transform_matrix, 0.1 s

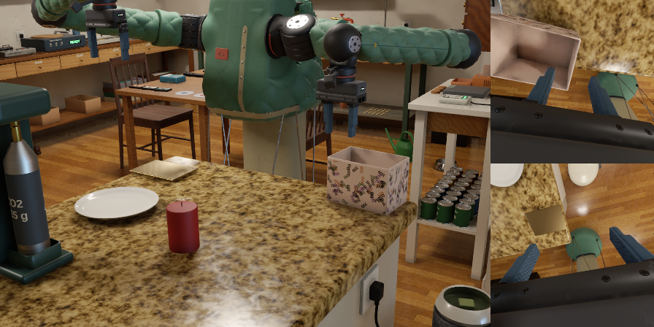R 739 6 334, 0 0 -100, 0 -100 0, 110. L 607 639 169, 0 0 -100, -10 -99 0, 53. Camera 1833 1196 533, -78 -54 -32, -56 83 -3
right matrix: 1.000 0.000 -0.002 0.739 0.000 -1.000 -0.002 0.006 -0.002 0.002 -1.000 0.334; gripper: 0.110
left matrix: 0.994 -0.105 -0.002 0.607 -0.105 -0.994 0.003 0.639 -0.002 -0.003 -1.000 0.169; gripper: 0.053

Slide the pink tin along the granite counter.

right matrix: 1.000 0.000 -0.001 0.740 0.000 -1.000 -0.001 0.006 -0.001 0.001 -1.000 0.334
left matrix: 0.994 -0.111 0.000 0.605 -0.111 -0.994 -0.002 0.637 0.000 0.002 -1.000 0.145; gripper: 0.042
